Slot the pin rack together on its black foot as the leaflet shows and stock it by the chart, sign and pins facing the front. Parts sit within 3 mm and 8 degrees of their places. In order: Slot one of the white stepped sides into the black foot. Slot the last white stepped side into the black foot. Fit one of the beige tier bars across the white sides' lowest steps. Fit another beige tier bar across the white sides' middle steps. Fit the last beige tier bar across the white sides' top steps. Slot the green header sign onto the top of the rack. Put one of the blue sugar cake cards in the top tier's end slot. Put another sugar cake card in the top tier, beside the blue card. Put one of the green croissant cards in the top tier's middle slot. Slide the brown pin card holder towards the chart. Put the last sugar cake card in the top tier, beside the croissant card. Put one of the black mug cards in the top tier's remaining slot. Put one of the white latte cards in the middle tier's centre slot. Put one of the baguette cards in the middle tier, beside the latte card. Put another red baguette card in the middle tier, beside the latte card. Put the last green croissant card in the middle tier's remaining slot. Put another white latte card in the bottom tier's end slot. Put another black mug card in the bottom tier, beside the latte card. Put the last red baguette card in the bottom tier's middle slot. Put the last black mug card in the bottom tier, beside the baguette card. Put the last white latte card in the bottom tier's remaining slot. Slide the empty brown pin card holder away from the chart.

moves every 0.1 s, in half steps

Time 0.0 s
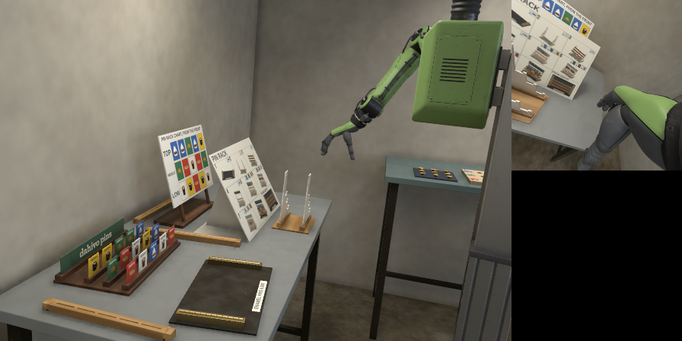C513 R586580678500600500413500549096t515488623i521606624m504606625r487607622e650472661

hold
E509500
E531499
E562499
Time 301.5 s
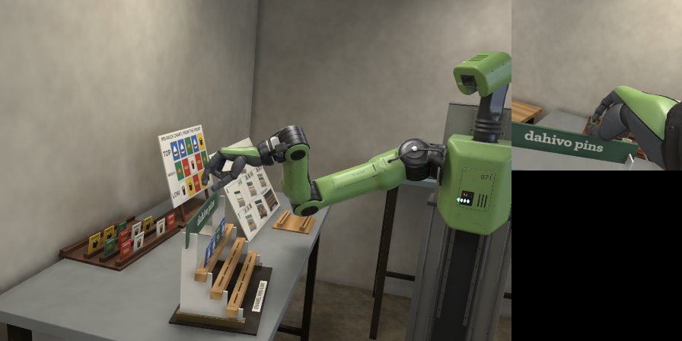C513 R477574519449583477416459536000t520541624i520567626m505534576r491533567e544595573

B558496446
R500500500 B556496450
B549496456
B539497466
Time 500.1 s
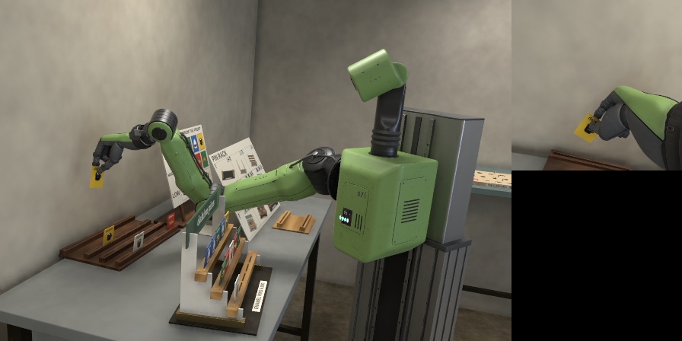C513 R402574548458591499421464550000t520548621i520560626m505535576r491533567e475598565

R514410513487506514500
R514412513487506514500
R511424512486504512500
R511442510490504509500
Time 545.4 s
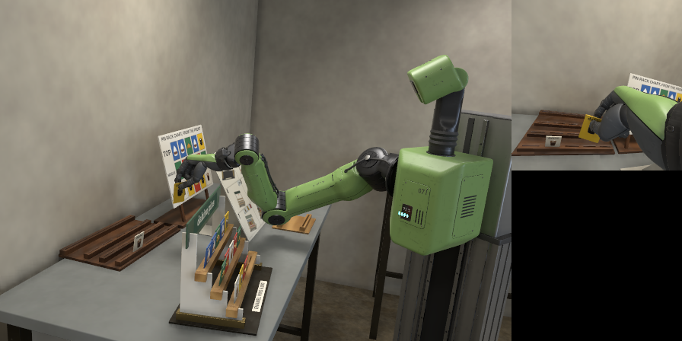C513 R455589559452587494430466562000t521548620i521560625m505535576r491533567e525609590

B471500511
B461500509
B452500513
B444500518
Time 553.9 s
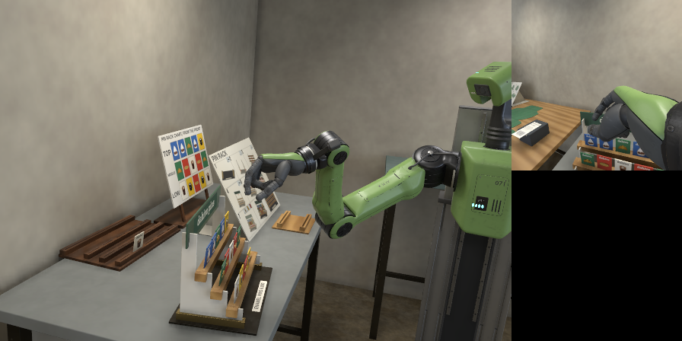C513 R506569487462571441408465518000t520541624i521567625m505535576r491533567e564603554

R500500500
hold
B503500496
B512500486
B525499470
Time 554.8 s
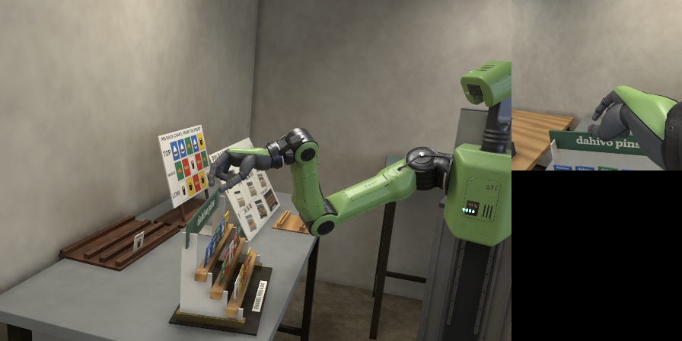C513 R482569500452571448413465534000t520541624i521567625m505535576r491533567e551603556

B562496427
B561496429
B556496435
B548497443
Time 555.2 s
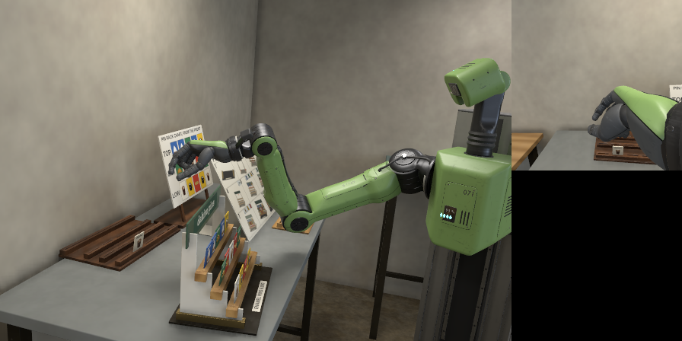C513 R456569522442571460422465551000t520541624i521567625m505535576r491533567e535603562

B538498457
R504498501 B526498471
R504498499 B513499486
R506496499 B503499491
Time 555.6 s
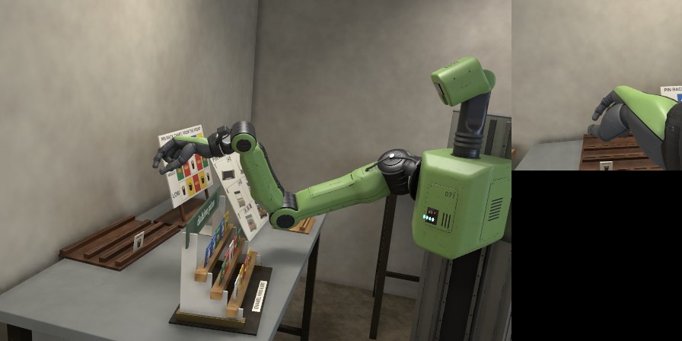C513 R446569533439571465427465559000t520541624i521567625m505535576r491533567e529603566

B499499480
R503498504 B499499460
B500499446
B500499442
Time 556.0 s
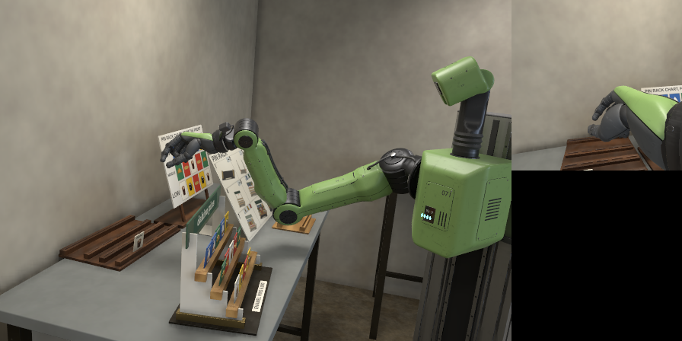C513 R448569554435571472433465566000t520541624i521567625m505535576r491533567e533603578

R500498500 B500499447
B500499460
B500499478
R498502496
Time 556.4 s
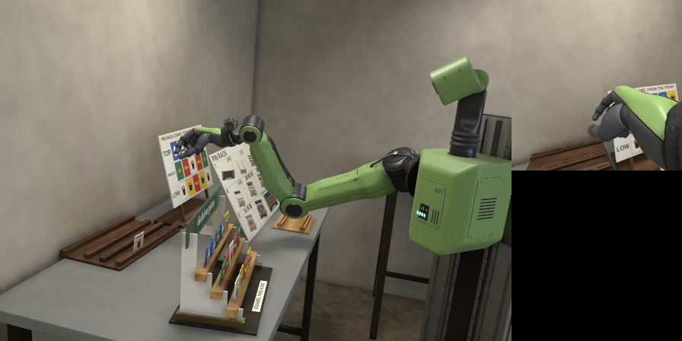C513 R452569578432571480442465574000t520541624i521567625m505535576r491533567e539603591

hold
R501500497
hold
hold
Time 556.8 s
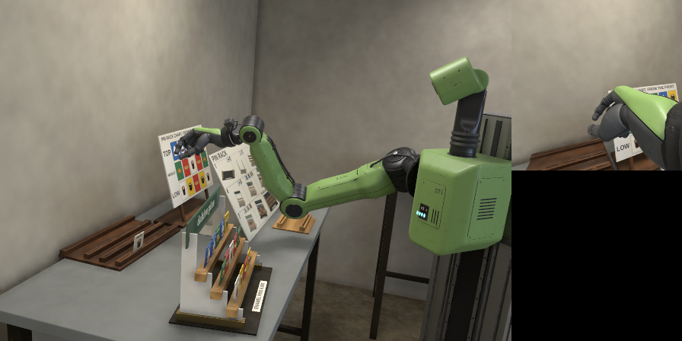C513 R452569577432571480442465574000t520541624i521567625m505535576r491533567e539603591

hold
R485522487502496495500 B500500500
R471546474503490492500
R460566463504488489500
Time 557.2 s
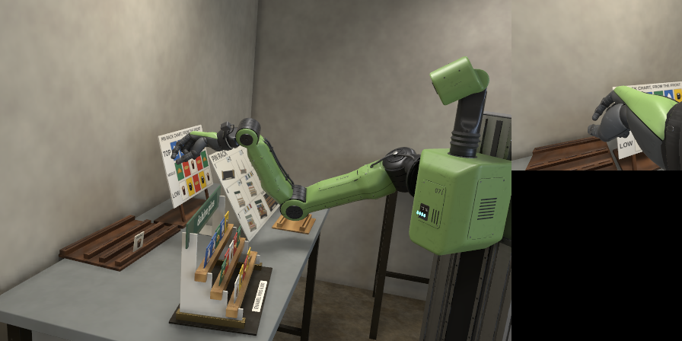C513 R449574575435573478438466571000t520541624i521567625m505535576r491533567e539604588

R455576458503486488500
R454580455503484488500
R455580452504484489500
R458578453504484489500
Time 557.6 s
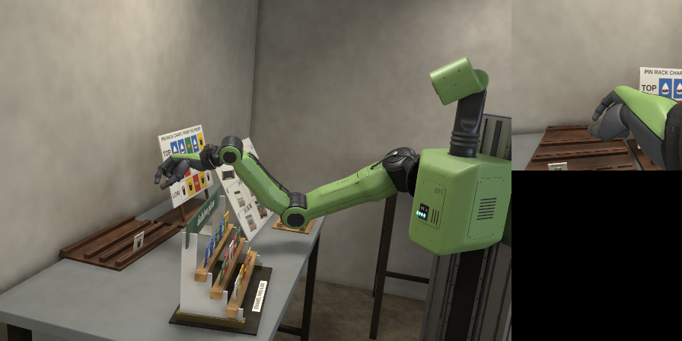C513 R439591565445580474428471562000t520541624i521567625m505535576r491533567e539608580

R459578452504484489500
R460580450503484492500
R464580448503486492500
R471570454502488495500
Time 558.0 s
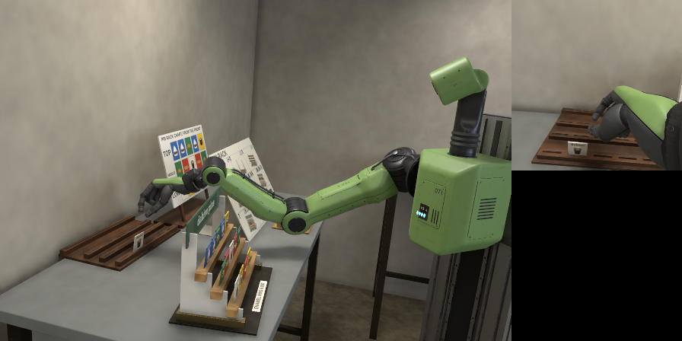C513 R431609554455584471419475553000t520541624i521567625m505535576r491533567e538608571

R478554464503490497500
R489528481502494499500
R497508493500498500500
hold
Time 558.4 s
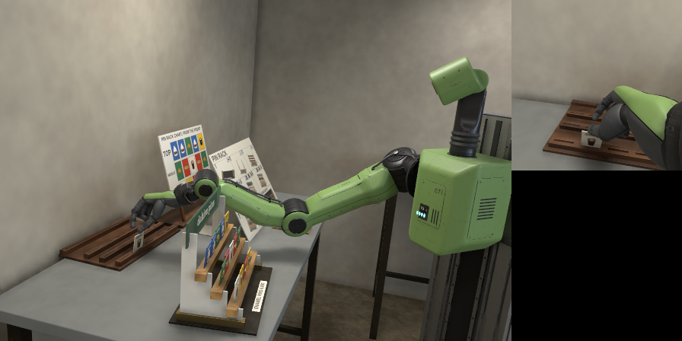C513 R428616549458585469416476548000t520541624i521567625m505535576r491533567e537608567

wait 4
R501500502
hold
hold
hold
R504506498
R505514498
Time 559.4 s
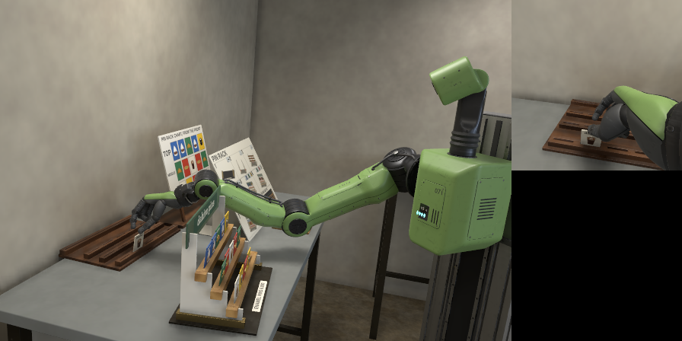C513 R428617549458585469416476548000t520541624i521567625m505535576r491533567e538608567

R507516495
R505512496
R503512497
R500514500500500500500
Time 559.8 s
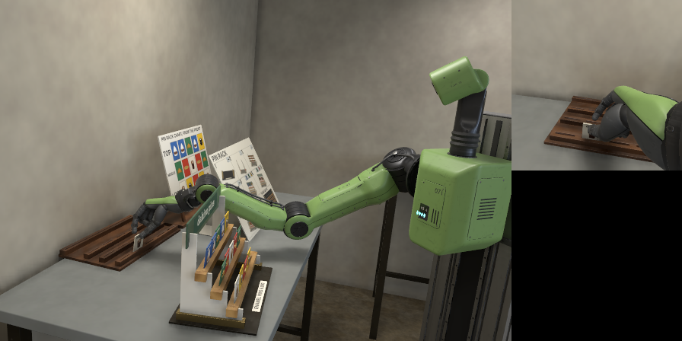C513 R429620548458585469416476548000t520541624i521567625m505535576r491533567e539611568

R495518502
R491518504
hold
R498502501
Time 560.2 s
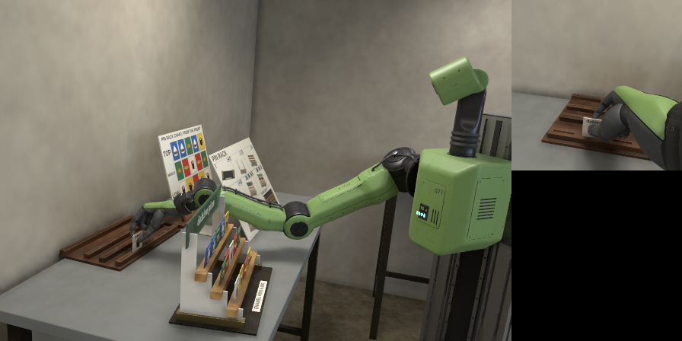C513 R428623549458585469416476548000t520541624i521567625m505535576r491533567e539610567

hold
hold
Rt501508497i500492500
hold
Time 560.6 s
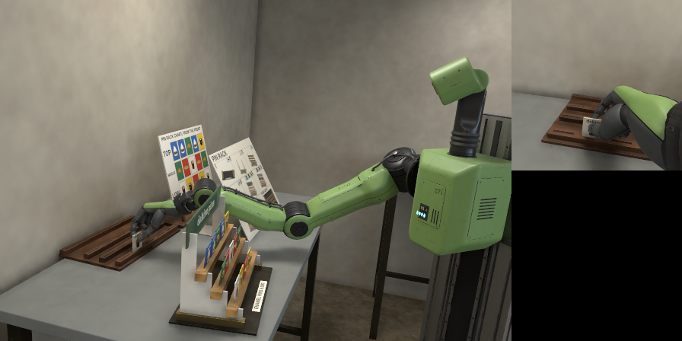C513 R428623549458585469416476548000t520545622i521563625m505535576r491533567e539610567

Ri500494500
Ri500497500
Rt500504499i500496500
Rt500505498i500495500
Rt501506497i500494499
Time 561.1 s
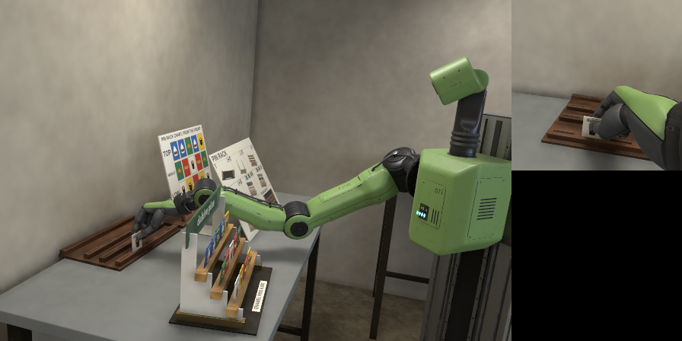C513 R428623549458585469416476548000t521548622i521560626m505535576r491533567e539610567

Rt501507497i499493498
Rt501507496i499493497
Ri499495498
hold
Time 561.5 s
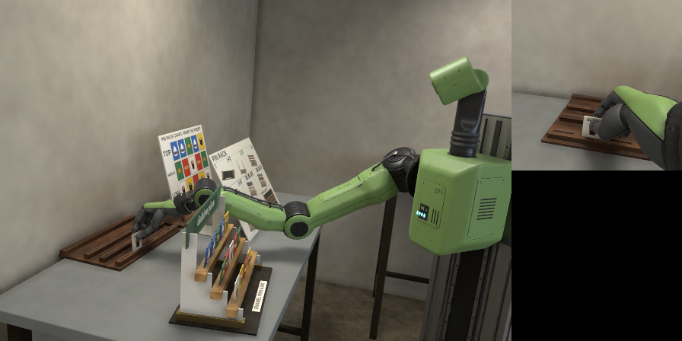C513 R428623549458585469416476548000t521548621i521560626m505535576r491533567e539610567

hold
R499490498
R499480498
R500472500
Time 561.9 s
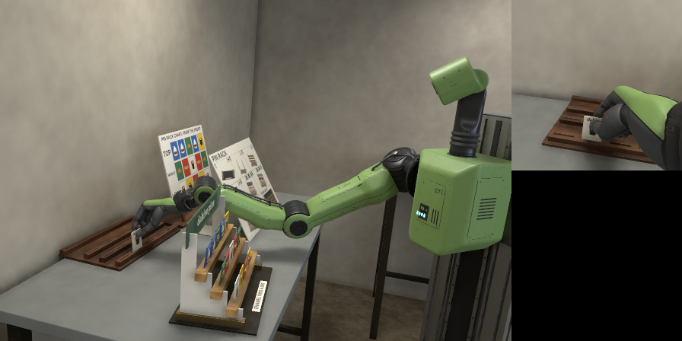C513 R428621549458585469416476548000t521549620i520561626m505535576r491533567e538610567

R503468503
R516452521504504498500
R533438540506508499500
R543430549508510499500
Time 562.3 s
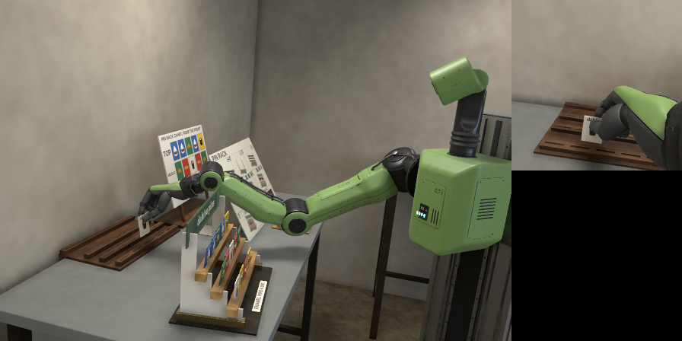C513 R432610555457586473418474551000t521549620i520561626m505535576r491533567e538609570

R546432550508510499500
R547432547508510499500
R548434544508510499500
R550432544507510501500
